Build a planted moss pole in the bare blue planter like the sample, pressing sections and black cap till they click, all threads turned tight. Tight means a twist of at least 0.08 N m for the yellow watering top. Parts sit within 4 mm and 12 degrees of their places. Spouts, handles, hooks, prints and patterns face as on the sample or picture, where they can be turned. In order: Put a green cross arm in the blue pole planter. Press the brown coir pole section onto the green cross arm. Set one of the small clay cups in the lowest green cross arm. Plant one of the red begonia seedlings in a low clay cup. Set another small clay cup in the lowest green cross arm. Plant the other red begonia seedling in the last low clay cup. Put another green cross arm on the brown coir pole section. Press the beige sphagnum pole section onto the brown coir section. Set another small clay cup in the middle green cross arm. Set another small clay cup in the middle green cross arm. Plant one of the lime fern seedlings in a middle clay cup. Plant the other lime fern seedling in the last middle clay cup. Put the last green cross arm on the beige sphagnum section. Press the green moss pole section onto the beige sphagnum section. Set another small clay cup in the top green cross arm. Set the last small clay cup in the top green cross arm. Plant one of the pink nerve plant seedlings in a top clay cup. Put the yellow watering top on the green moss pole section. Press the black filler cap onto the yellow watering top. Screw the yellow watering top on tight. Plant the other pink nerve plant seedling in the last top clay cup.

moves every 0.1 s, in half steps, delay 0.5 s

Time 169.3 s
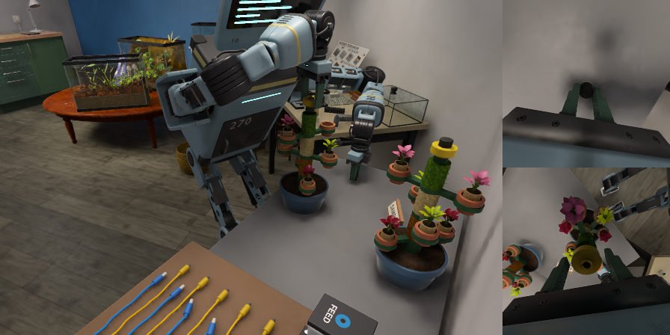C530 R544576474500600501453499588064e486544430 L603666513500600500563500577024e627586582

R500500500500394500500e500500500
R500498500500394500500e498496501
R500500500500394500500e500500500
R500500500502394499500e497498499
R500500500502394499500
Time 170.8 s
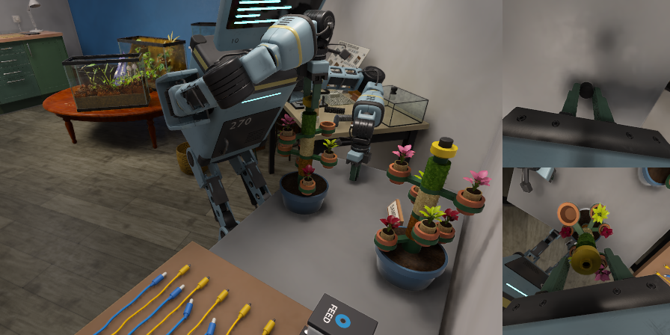C530 R544575474499600500517500401064e488547430 L603666513500600500563500577024e627586582

R500500500500500500497e493488500
hold
hold
hold
R500500500500544500496
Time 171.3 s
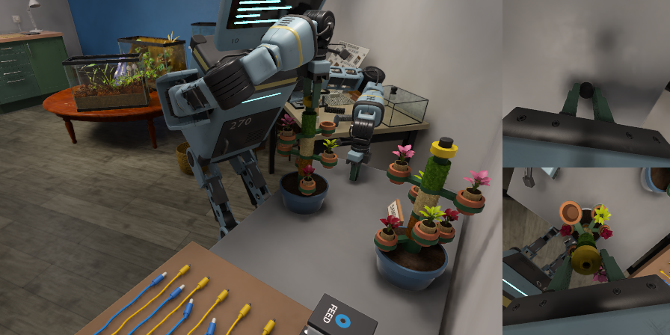C530 R544575474499600500524501403047e488547430 L603666513500600500563500577024e627586582

R500500500500590500509e485476503
R500500500500606500500
R500500500500606500500e481466508
R500500500500606500500
R499500498500606500500e482468510
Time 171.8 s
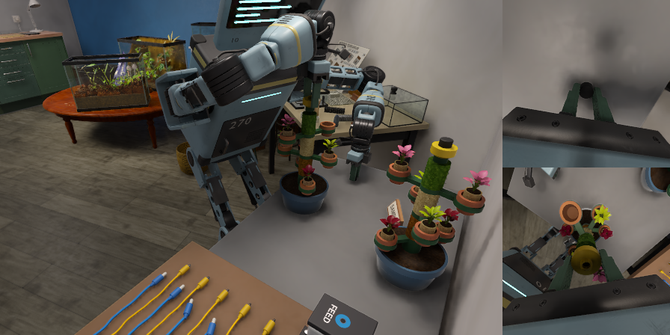C530 R544575474499600500524501403047e487545430 L603666513500600500563500577024e627586582

R500500500500606500500
R500500500500606500500e483466514
R500500500500606500500
R500500500500606500500e485466517
R500500500500604500500
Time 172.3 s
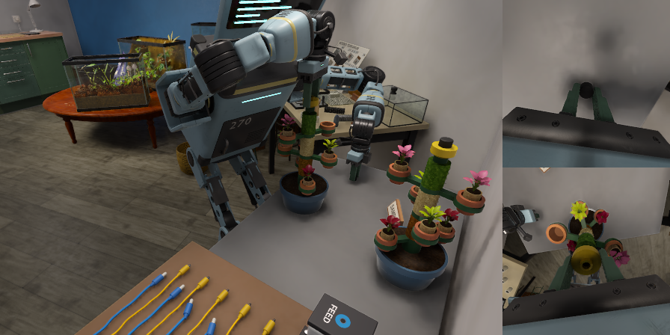C530 R544576474499600501437500422047e483538432 L603666513500600500564500577024e627586582

R500500500500604500500
R499500498500602500500e496488508
R500500500500600500500e502502499
R502500499500602500500e502502499
R502500499500602500500e501498502
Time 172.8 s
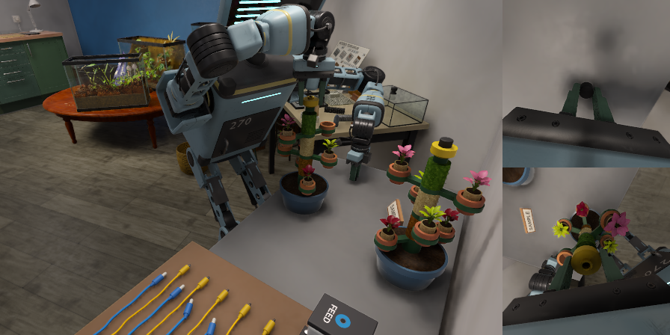C530 R544576474500600501400500500047e479529435 L603666513500600500563500577024e627586582

R500500500500602500500e500500500
R500500500500602500500
R500500500500600500500e500500500
R500500500500600500500e502506496
R501500497500602500500e501504497
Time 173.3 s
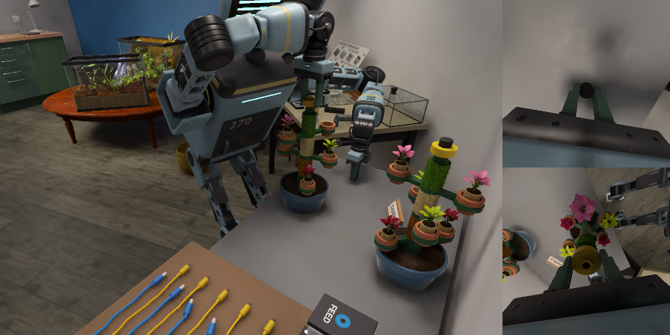C530 R544576474500600501442499582047e477526437 L603666513500600500563500577024e627586582

R500500500500602500500e500502500
R500500500500602500500e498498501
R500500500500602500500e500500500
R500500500500602500500
R499500498500602500500e498498501
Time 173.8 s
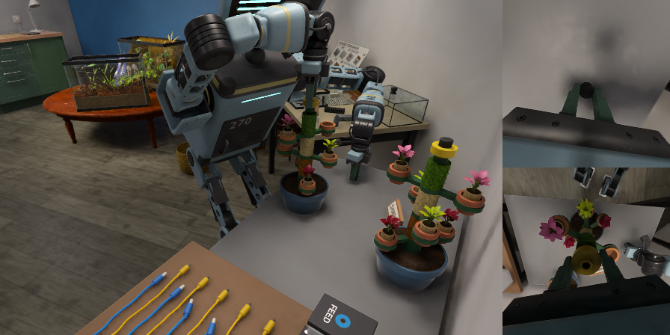C530 R544576474500600501533500594047e477526437 L603666513500600500563500577024e627586582

R499500498500602500500
R501500497500604500500
R500500500498592501500
R499500498498554501500
hold
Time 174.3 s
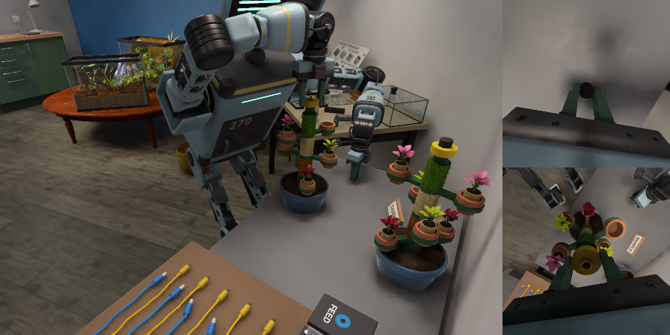C530 R544576474499600501598500519047e477525438 L603666513500600500563500577024e627586582

hold
R500500500500500500511
hold
hold
hold
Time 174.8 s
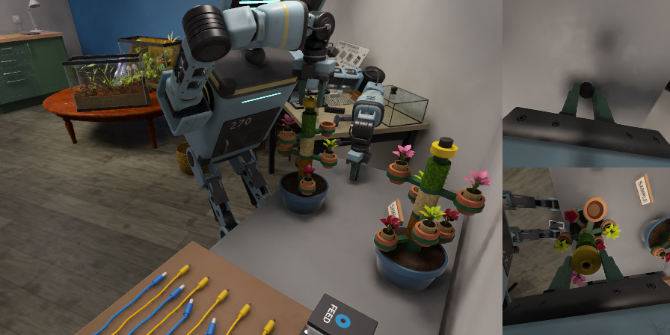C530 R544576474499600501581501442047e476521441 L603666513500600500563500577024e627586582

R500500500500498500500
R500500500500466500500
R500500500500422500500
R500500500500396500500
R500500500500390500500
R500500500500390500500
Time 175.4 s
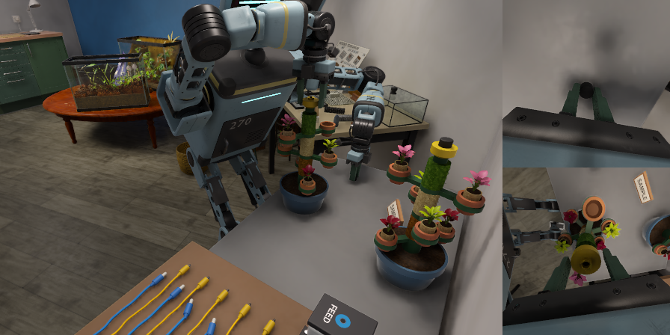C530 R544576474499600501581501441058e475521441 L603666513500600500563500577024e627586582

R500500500500390500500e515534483
R500502500500390500500
R500502500500388500500
R500500500500388500500e516532489
R501500502500390500500
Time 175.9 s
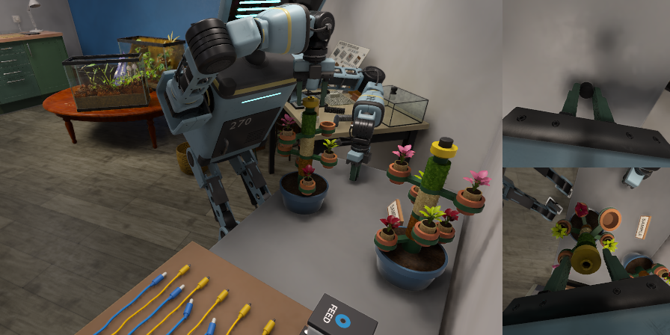C530 R544576474500600500600500506058e479529435 L603666513500600500563500577024e627586582

R501500502500390500500
R500502500500390500500e515528494
R500500500500390500500
R498500501498390501500
R500500500500390500500
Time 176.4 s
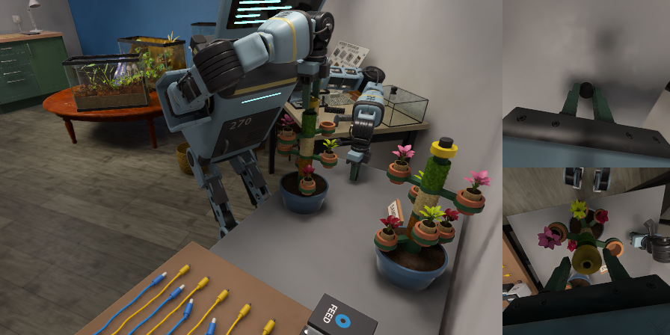C530 R544576474500600501546499589058e483539431 L603666513500600500563500577024e627586582

R500500500500392500500e508520497
R500500500499394498500e503504501
R500500500499394498500e496492501
R500500500500394500500
R499500498500394500500e500500500
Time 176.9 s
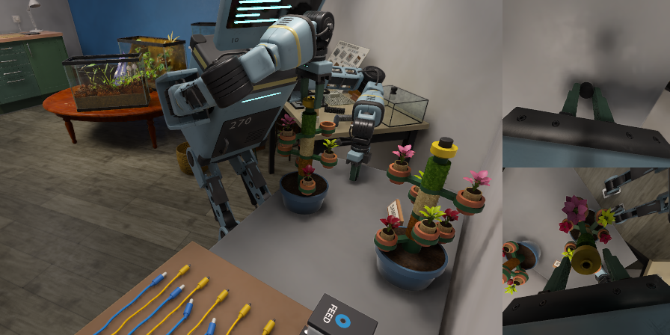C530 R544576474500600501447499585058e488547430 L603666513500600500563500577024e627586582

R500500500500394500500e498494501
R500500500500396500500e500500500
R500500500500412500500e498494501
R500500500500452500500
R500500500499484498500
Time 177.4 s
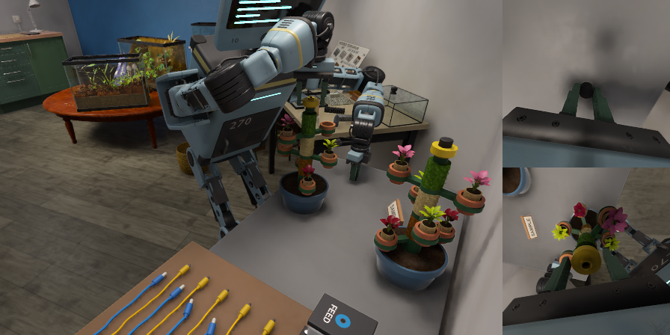C530 R544576474500600501400500501058e489550429 L603666513500600500564500577024e627586582

hold
R500500500500500500488
hold
hold
hold
